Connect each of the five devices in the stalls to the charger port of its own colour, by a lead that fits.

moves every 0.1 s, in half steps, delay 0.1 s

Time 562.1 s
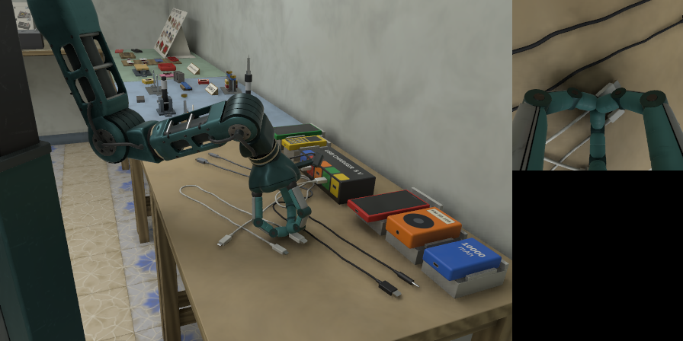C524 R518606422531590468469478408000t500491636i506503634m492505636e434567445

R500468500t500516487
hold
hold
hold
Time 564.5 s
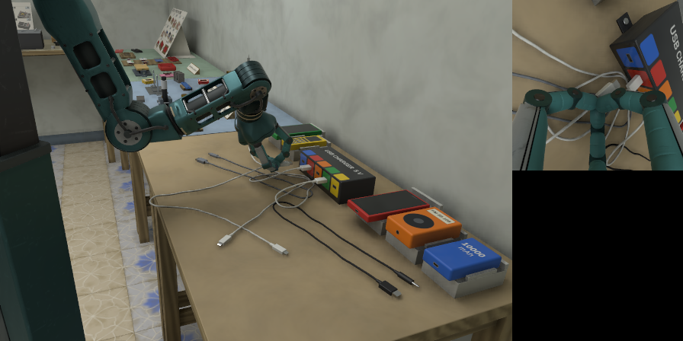C524 R515601492549586515570473434000t500491637i506503635m492505637e439566460

R519504512t500516487i482490484m521488480
R506500503
hold
hold
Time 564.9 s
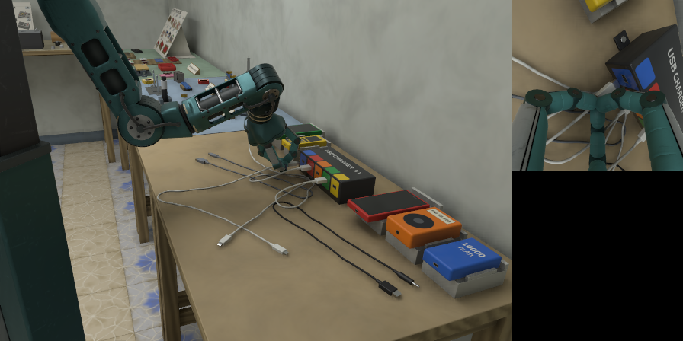C524 R519601494548586516571472435000t500491637i505503635m492505637e441565461

R506498501500504498500
R512498503
R510498505500502498500
R508498503
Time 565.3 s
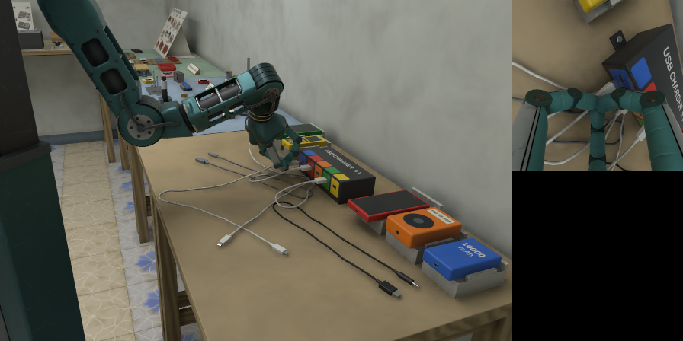C524 R520601494549586515569472434000t500491637i505503635m492505637e442565461

R506500503
R506500503
R506498503
R508498503t500518485i481489481m522487477
